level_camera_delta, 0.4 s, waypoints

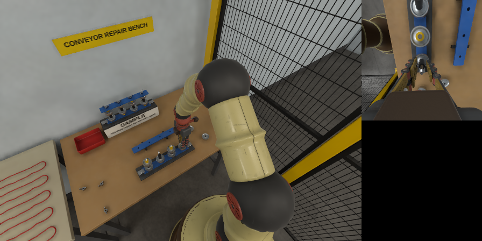R 10 841 500, 0 100 0, -54 0 84, 27. Base. Camera 937, 0 79 62, 100 0 0

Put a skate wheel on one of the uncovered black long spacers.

R510441506500500500535 B500500500
